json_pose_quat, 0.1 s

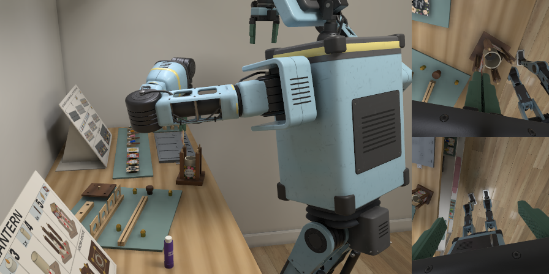R 417 -114 491, 0 0 -100, 0 -100 0, 110. L 399 284 204, 1 0 -100, -46 -89 -1, 1. Base. Camera -634 963 578, 76 -57 -31, -60 -80 1
{"right": {"position": [0.417, -0.114, 0.491], "rotation": [0.000, -1.000, 0.000, -0.001], "gripper": 0.110}, "left": {"position": [0.399, 0.284, 0.204], "rotation": [0.002, -0.972, 0.234, -0.004], "gripper": 0.001}, "base": [0.000, 0.000, 0.000]}

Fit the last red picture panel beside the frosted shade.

{"right": {"position": [0.417, -0.113, 0.491]}, "left": {"position": [0.403, 0.279, 0.195], "rotation": [0.002, -0.952, 0.306, -0.004], "gripper": 0.000}}
